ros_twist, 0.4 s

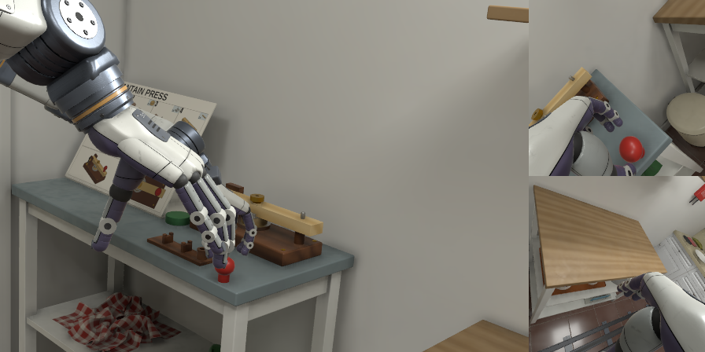R 488 -282 1161, 0 0 -100, 100 0 0, 96, tips 15 -12 123, 21 106 124, 4 106 125, -13 107 122, -28 104 102. L 546 320 943, 0 1 -100, -86 -51 0, 53, tips 15 -13 124, 24 -81 125, 6 -81 125, -10 -41 66, -21 -39 59. Base. Camera 562 -963 1409, 3 97 -24, 100 -1 8

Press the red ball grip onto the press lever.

right_twist: {linear: {x: 0.000, y: 0.000, z: 0.000}, angular: {x: 0.00, y: 0.00, z: 0.00}}
right_gripper: {position: 0.096}
right_thumb: {thumb_x: 0.000, thumb_y: 0.000, thumb_z: 0.000}
right_index: {index_x: 0.000, index_y: 0.000, index_z: 0.000}
right_middle: {middle_x: 0.000, middle_y: 0.000, middle_z: 0.000}
right_ring: {ring_x: 0.000, ring_y: 0.000, ring_z: 0.000}
right_little: {little_x: 0.000, little_y: 0.000, little_z: 0.000}
left_twist: {linear: {x: 0.000, y: 0.000, z: -0.055}, angular: {x: 0.00, y: 0.00, z: 0.00}}
left_gripper: {position: 0.040}
left_thumb: {thumb_x: 0.000, thumb_y: -0.007, thumb_z: 0.000}
left_index: {index_x: 0.000, index_y: 0.014, index_z: 0.000}
left_middle: {middle_x: 0.000, middle_y: 0.009, middle_z: 0.000}
left_ring: {ring_x: 0.000, ring_y: 0.000, ring_z: 0.000}
left_little: {little_x: 0.000, little_y: 0.000, little_z: 0.000}
cmd_vel: {linear: {x: 0.000, y: 0.000}, angular: {z: 0.000}}
